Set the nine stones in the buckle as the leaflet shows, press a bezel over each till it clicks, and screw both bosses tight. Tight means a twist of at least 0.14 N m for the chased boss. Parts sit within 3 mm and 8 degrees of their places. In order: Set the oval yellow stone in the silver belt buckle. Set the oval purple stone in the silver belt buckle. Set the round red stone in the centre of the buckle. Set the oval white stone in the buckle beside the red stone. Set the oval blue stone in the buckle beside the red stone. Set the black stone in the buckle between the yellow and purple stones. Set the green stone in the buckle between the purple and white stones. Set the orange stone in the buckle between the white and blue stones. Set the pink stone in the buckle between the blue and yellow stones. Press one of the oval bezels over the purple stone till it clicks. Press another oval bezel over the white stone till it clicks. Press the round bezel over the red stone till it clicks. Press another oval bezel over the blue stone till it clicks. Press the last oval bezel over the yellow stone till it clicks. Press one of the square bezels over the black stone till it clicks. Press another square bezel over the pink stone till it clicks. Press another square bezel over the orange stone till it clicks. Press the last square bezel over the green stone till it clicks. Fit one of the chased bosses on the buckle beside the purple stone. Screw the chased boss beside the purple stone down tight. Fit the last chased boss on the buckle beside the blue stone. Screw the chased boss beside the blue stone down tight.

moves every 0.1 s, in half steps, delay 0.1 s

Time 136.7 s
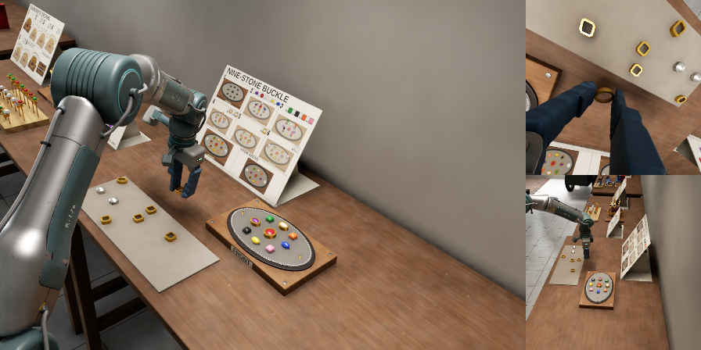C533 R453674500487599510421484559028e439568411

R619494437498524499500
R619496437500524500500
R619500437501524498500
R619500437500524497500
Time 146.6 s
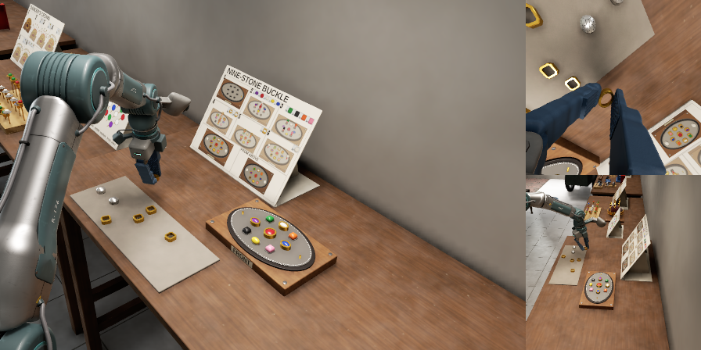C533 R436675516505597523522477595021e424572417

R609488423498522499500
R609490423498522499500
R609494423498522499500
R609496423498522499500
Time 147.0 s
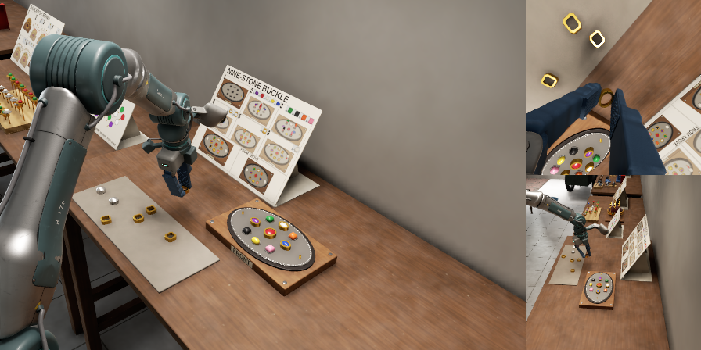C533 R458673500509597521537477590021e433563408

R611498424498522499500
R609500423498520499500
R609504423500520500500
R609508423500522500500
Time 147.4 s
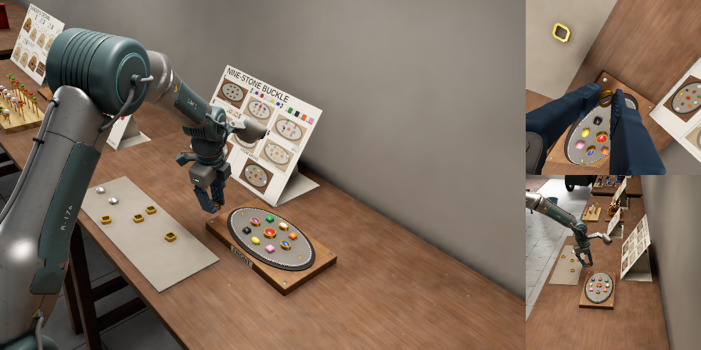C533 R481674485512597519550477584021e442558400

R603512428498522499500
R591518435498518499500
R565524453500512497500
R541522470500508497500
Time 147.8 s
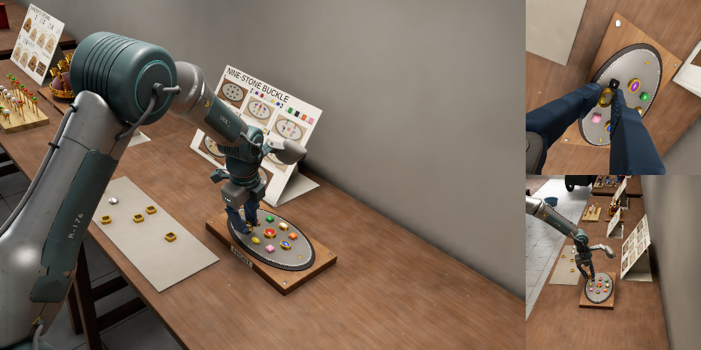C533 R500677472513598518561478576021e452557394

R515514486
R503504495
hold
hold
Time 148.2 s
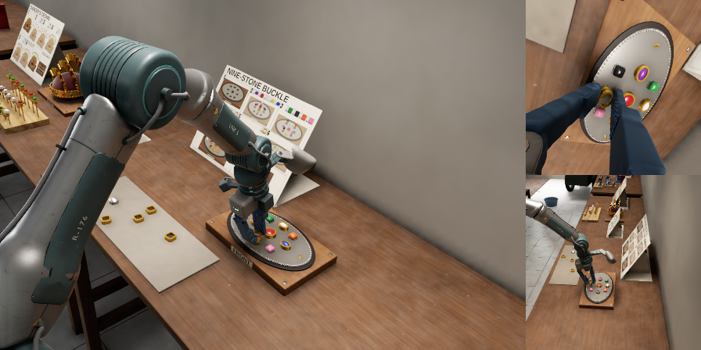C533 R505680468515597517563477574021e455559394

hold
hold
R497498500
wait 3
R498504496500502500500
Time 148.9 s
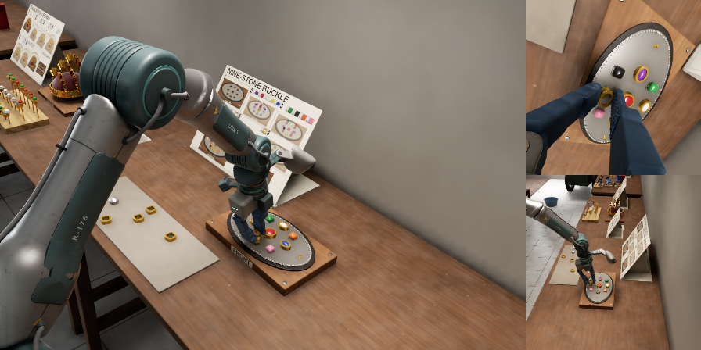C533 R505680468515597517563477574021e455559394

R498510496499504502500
R498516499
R500518500
R500512497
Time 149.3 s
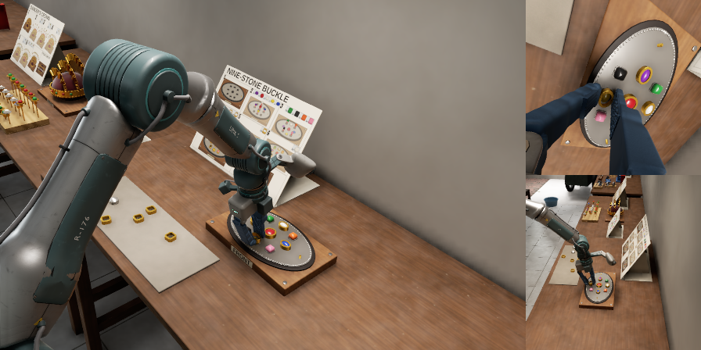C533 R505683468515598516564478573021e455560395

R498506496
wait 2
R498498499
hold
R498500499
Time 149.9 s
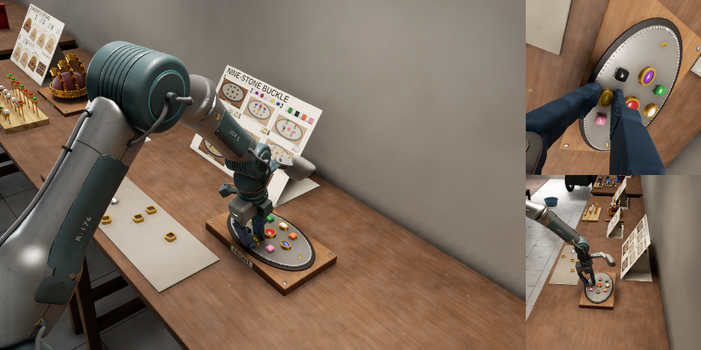C533 R505685468515598516564478573021e456561396

R498506499
R498512499
R498516499
R498520499
R498520499
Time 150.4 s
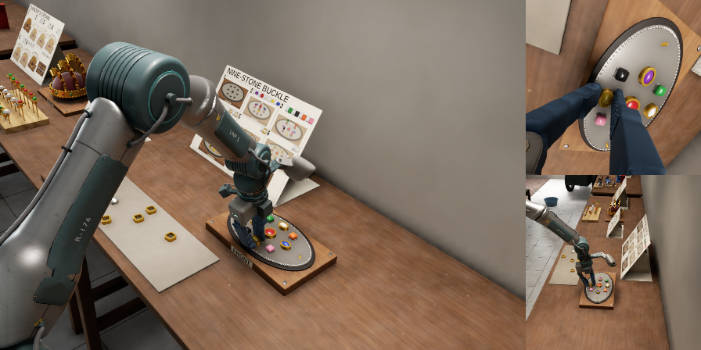C533 R505685468515598516564478573021e456561396

hold
R497512498
R497504498
R497498498
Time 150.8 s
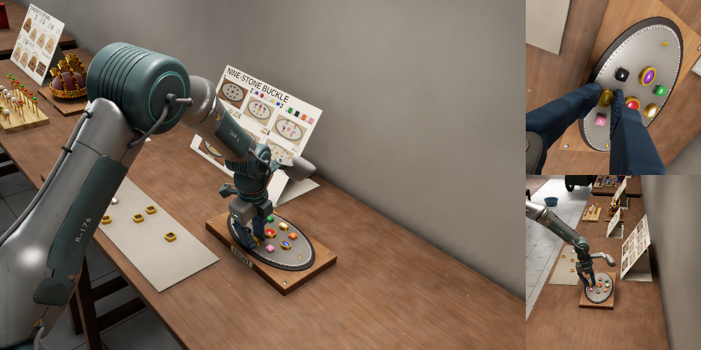C533 R505685468515598516564478573021e456561397

R497494498
R497492498
hold
hold
R498494499
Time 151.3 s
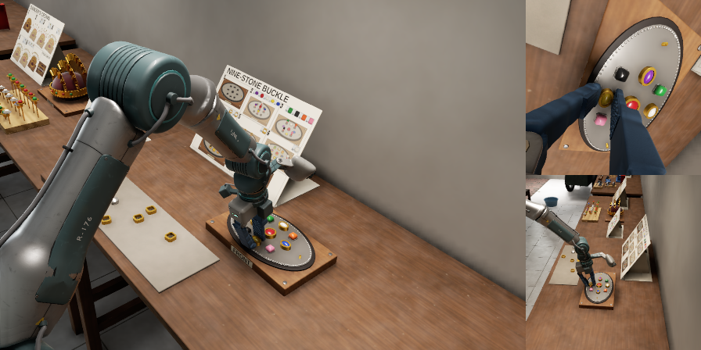C533 R505685468515598516564478573021e456561396

R498496499500500500510
R498496499500500500504
hold
hold
R498496499
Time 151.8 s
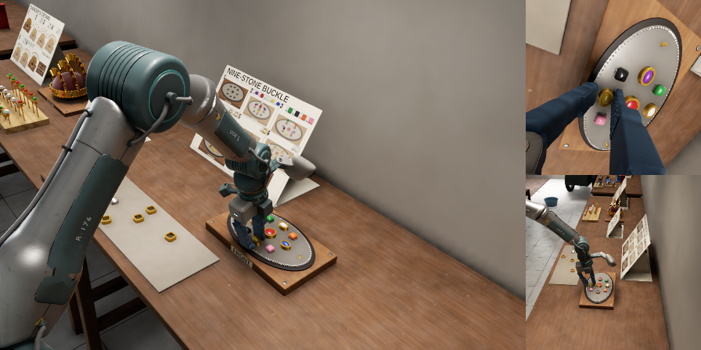C533 R505685468515598516564478573025e456561396

R496480499
R487462501500502500500
R456452510500506500500
R419456521500508500500
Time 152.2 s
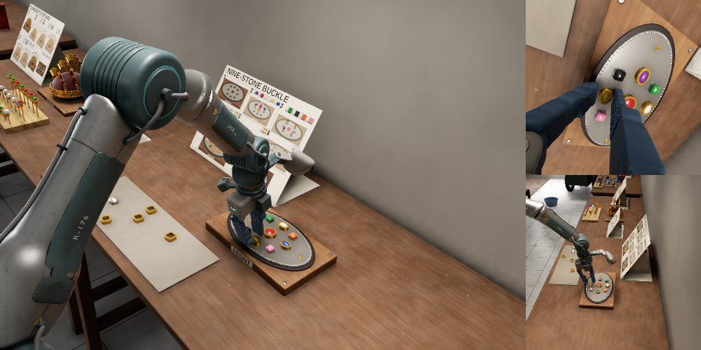C533 R503680469515598516565478573025e455559395

R391468528498512499500
R381478533500514500505
R378488533500514500500
R377496530499512502500
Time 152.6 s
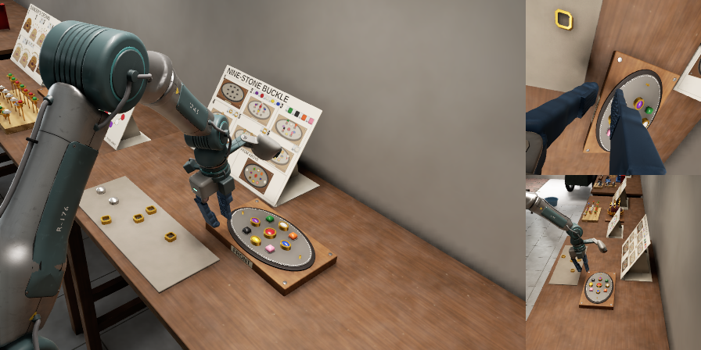C533 R484675474516598515570478567025e443554395

R376502532499512502500
R376506532500514503500
R377512530500514503500
R380518530502512501500
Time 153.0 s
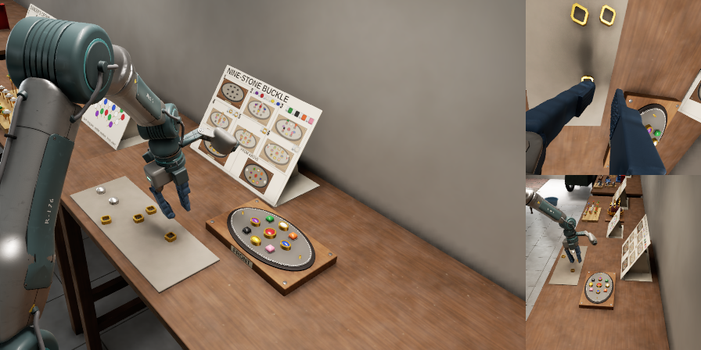C533 R455675482518598512578478559030e431555399

R389528529500512500500
R405536523499510502500
R435540515500508503500
R467536506
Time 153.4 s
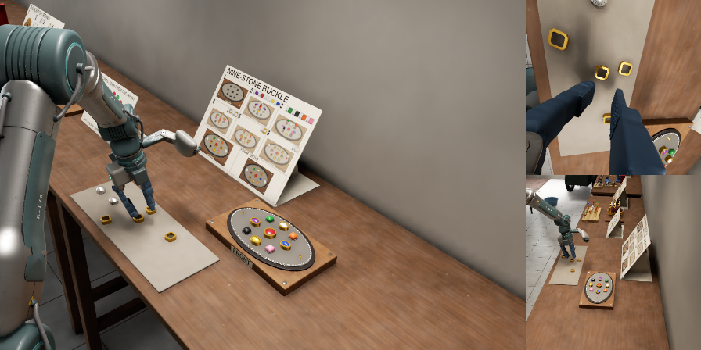C533 R433682489519598510582479553030e420559406

R487520501
R497506498
hold
hold
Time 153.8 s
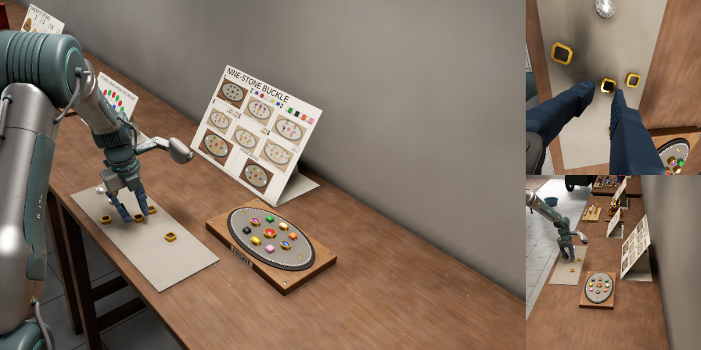C533 R430686489518598511583479552030e418562409

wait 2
R502496497
hold
R502496497
hold
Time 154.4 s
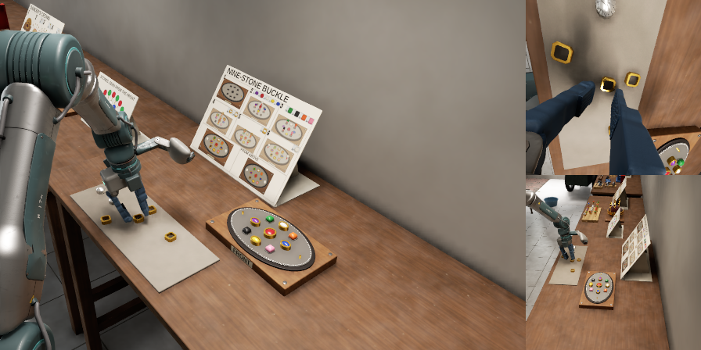C533 R430686489518598511583479552030e418562409

hold
R503508507
R505522513
R505530511
R502526501
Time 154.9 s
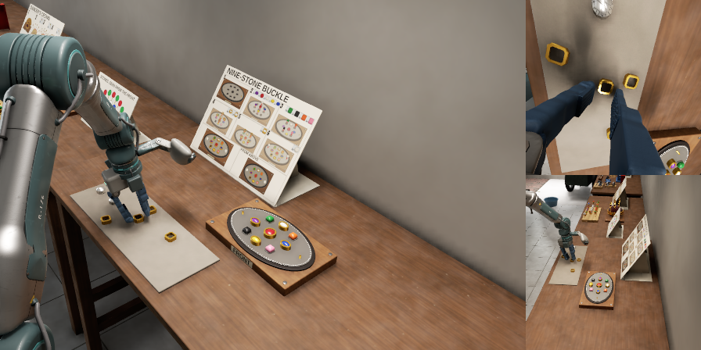C533 R431688490518598511583479552030e419564411

R500512497
R501504496502500501482
hold
hold
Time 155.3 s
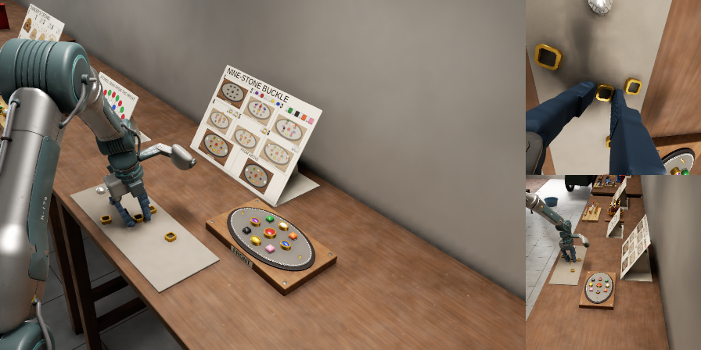C533 R431692491517598511583479552030e419566413

hold
R501498498
R501482498
R505460496
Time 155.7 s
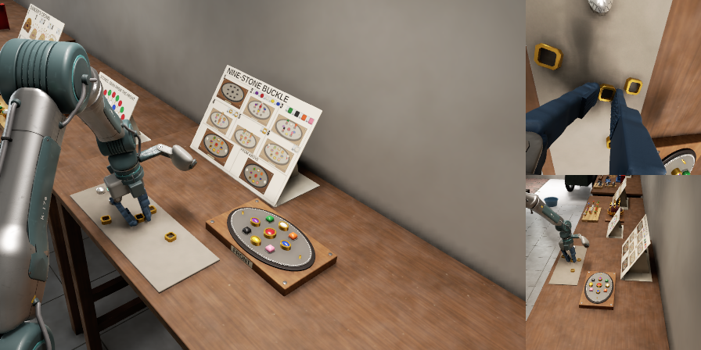C533 R431692491517598511583479552023e419566413

R529436491500498500500
R558426485500496500500
R588436480500494500500
R606452475500494500500
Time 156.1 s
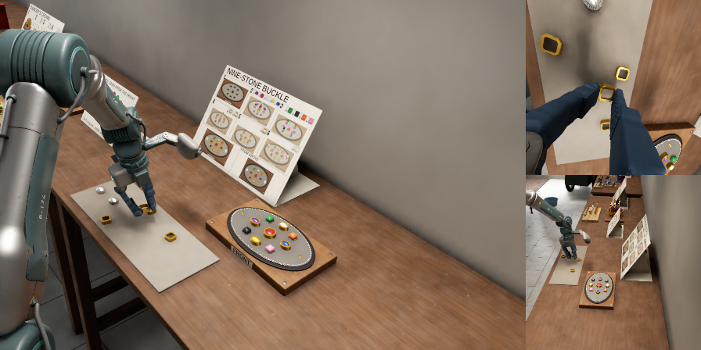C533 R437682490517598512582479553023e422560407

R616468472500494500500
R619476472500492497500
R620484473500492497500
R620490473501492498500
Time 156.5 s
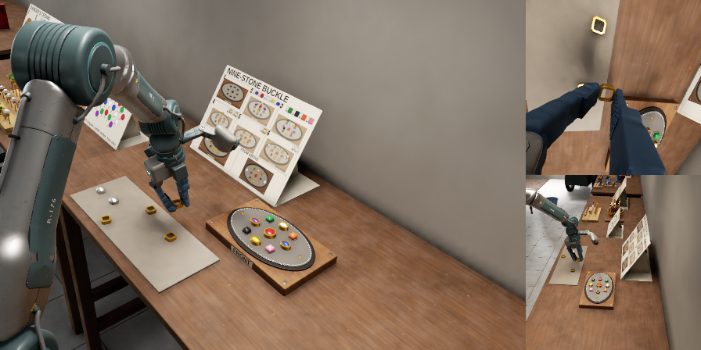C533 R457675486516598512580480556023e432556401

R620498473501494498500
R619504472501494498500
R613514473500494500500
R601520476501494498500
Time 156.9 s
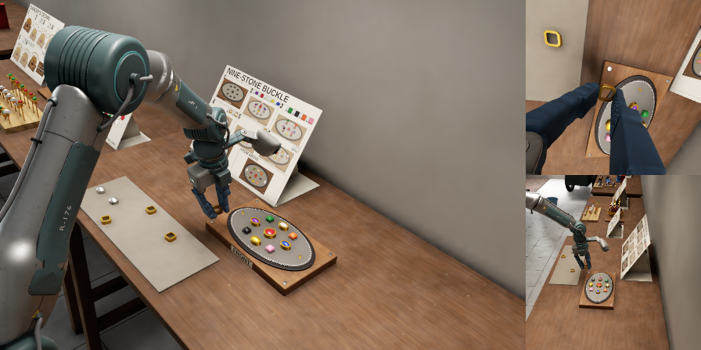C533 R482674480516598513577479561023e444557398

R570526481500496497500
R540526489
R515516496501498498500
hold
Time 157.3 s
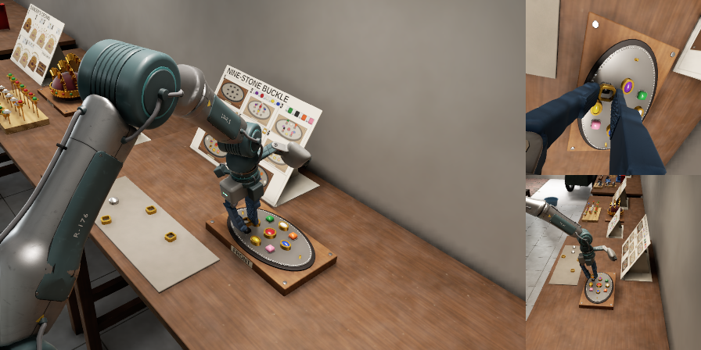C533 R501679476516598514574479564023e453562399

R500496497
hold
hold
R498502499498500499500
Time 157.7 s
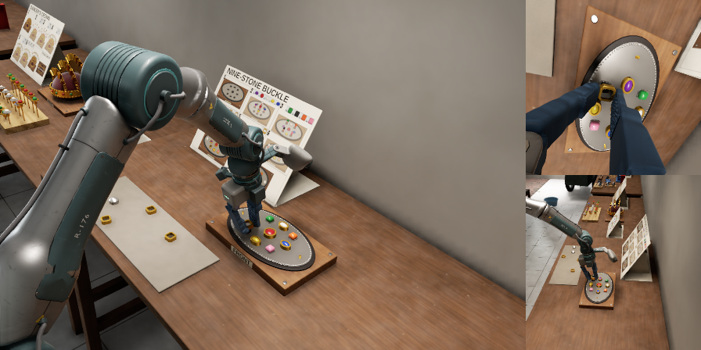C533 R502680476516598514574479564023e453562399

R497508498500498497500
R497514498
R498518499
R498514499
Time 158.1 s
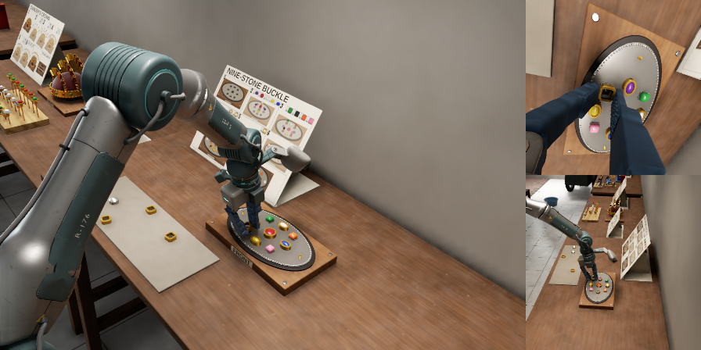C533 R501682476517598514573478565023e453562400

hold
R500500497
hold
hold
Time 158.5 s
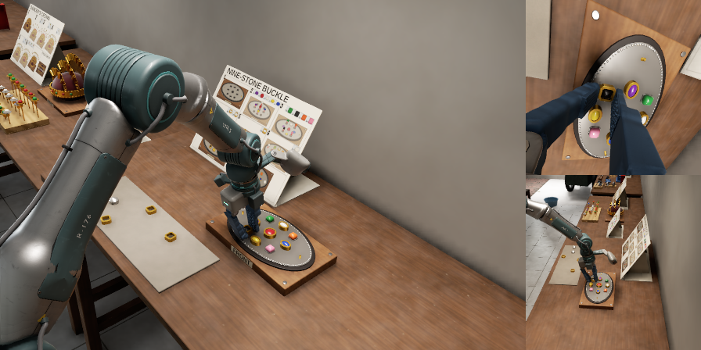C533 R501685476517598514573478565023e454563401

hold
hold
hold
R498498499
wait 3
R498504499
R498512499
R498516499
R498520499
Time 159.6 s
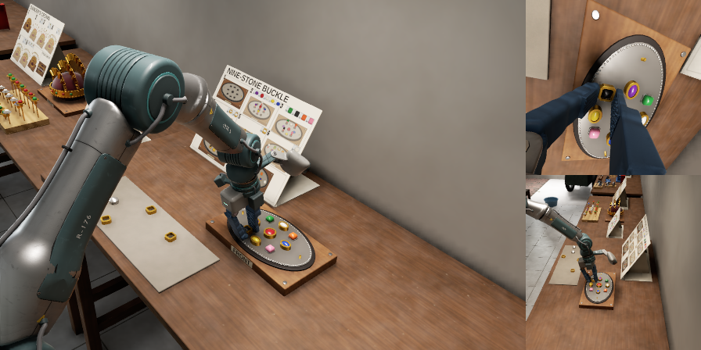C533 R501685476517598515573478565023e454564401

R498520499
hold
R498512499
R497504498
R497498498
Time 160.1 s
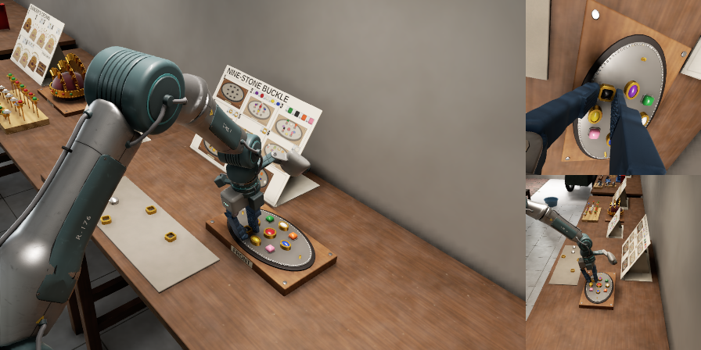C533 R501685476517598515573478565023e454564401

R497494498
R498492499
hold
hold
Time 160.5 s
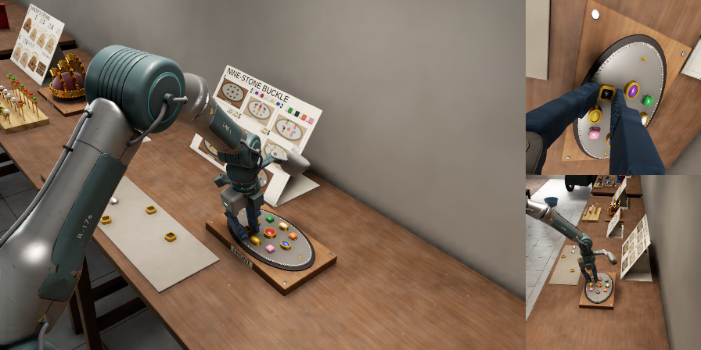C533 R501685476517598514573478565023e454564401

R498494499
R498496499500500500510
R498496499500500500504
hold
hold
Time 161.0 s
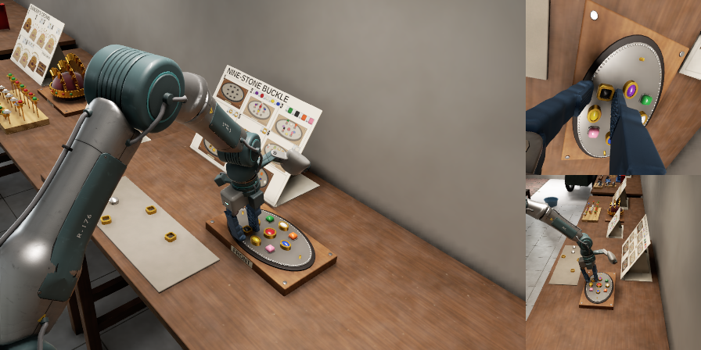C533 R502684476517597514573478565032e454563401

R500498497
R497480498
R487462498500498500500
R452452505500492500500
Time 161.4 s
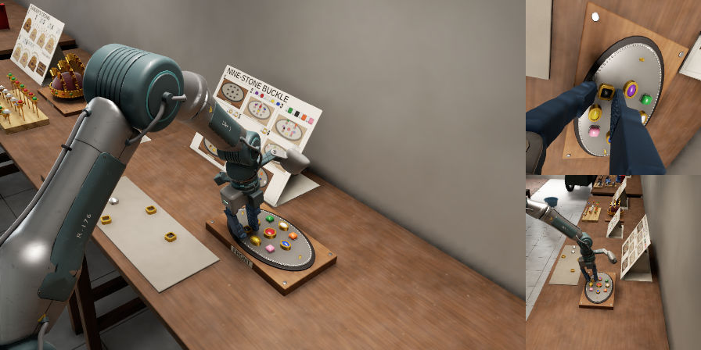C533 R501684476517598514573478565027e453563400

R414458510500486500500
R385470516499482502500
R375480517499480502507
R371488519499480502500
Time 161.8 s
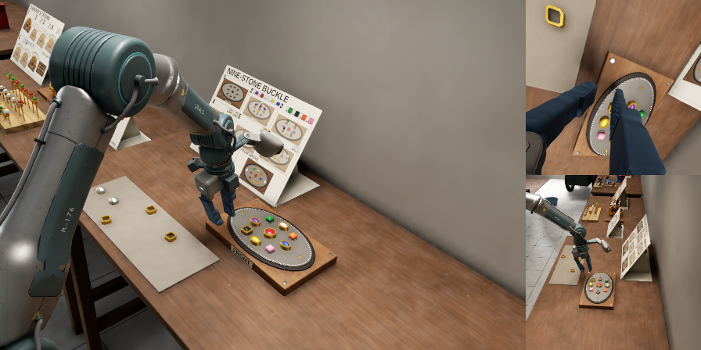C533 R482675479515598515566478572027e445557397

R371492516498480503500
R371496516498480503500
R371502516498480503500
R370506517500480503500
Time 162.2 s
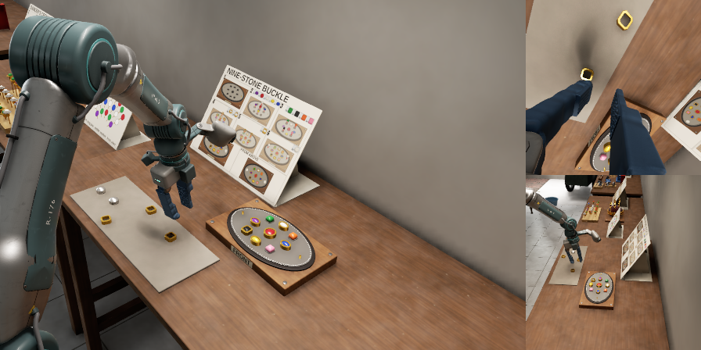C533 R455674483512598516555480581034e433554398

R371508516500480503500
R372512514498480503500
R374520515498480503500
R384530515498480503500
